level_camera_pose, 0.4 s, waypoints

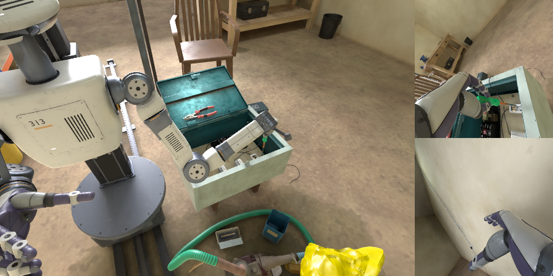R -216 297 127, 100 -1 -6, -6 -41 -91, 96, tips 15 -12 123, 21 106 124, 4 106 125, -13 107 122, -28 104 102. L 271 726 734, -8 97 23, -62 13 -77, 9, tips 15 -33 124, 23 -54 124, 7 -60 126, -10 -43 56, -22 -41 51. Base. Camera 1200, -2 71 70, 100 2 0
R446574282600499494494459409096t500500500i500500500m500500500r500500500l500500500 L568682434492597523438513423009t500500500i500500500m500500500r500500500l500500500 B500500500

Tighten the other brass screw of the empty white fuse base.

L568688433484597515487513402000t500490497i500502499m499507497r500500501
